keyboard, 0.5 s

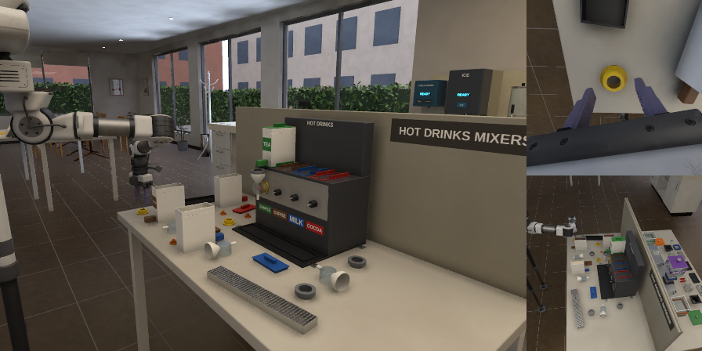R -534 445 1505, 1 100 1, 78 0 -62, 60. Base. Camera 1246, 0 21 98, 100 0 0

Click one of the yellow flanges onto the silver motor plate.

> a3 f23 s2
